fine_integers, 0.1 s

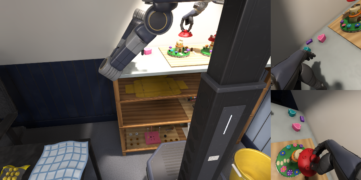R 589 -124 1038, 1 -1 -100, 78 63 0, 24, tips 15 27 124, 23 66 125, 6 66 125, -10 43 56, -22 42 51. L 407 234 975, 0 0 -100, -100 0 0, 96, tips 15 12 123, 21 -106 124, 4 -106 125, -13 -107 122, -28 -104 102. Base. Camera -532 367 1303, 83 -8 -55, -11 -99 -3
58902,-12364,103781,13471,28281,-108,2445,1527,2667,12392,2323,6596,12525,552,6627,12494,-1032,4330,5556,-2187,4167,5066,40688,23369,97497,22196,-22200,-22,9600,1504,1198,12309,2111,-10566,12424,401,-10620,12530,-1255,-10690,12154,-2815,-10437,10222,0,0,0

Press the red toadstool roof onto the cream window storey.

57451,-9126,103429,12575,28750,-108,952,1672,4408,11888,2267,5710,12262,546,5764,12171,-1057,4366,5534,-2147,4163,5063,40678,23376,97478,22203,-22202,-7,9600,1504,1198,12309,2111,-10566,12424,401,-10620,12530,-1255,-10690,12154,-2815,-10436,10222,-2,-5,0
